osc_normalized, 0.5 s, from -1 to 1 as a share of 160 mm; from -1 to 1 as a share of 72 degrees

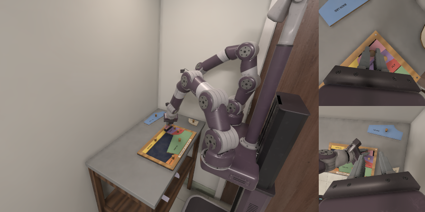R 415 -202 288, 51 17 -84, 31 -95 -1, 40. L 456 -132 61, 31 -43 -85, -81 -59 0, 16. Base. Camera 24 760 691, 45 -78 -44, -86 -51 3

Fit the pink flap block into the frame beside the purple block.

[-0.001, -0.001, 0.001, 0.000, 0.000, 0.000, 0.14, 0.004, -0.021, -0.084, 0.000, 0.000, 0.000, 1.00, 0.000, 0.000, 0.000]
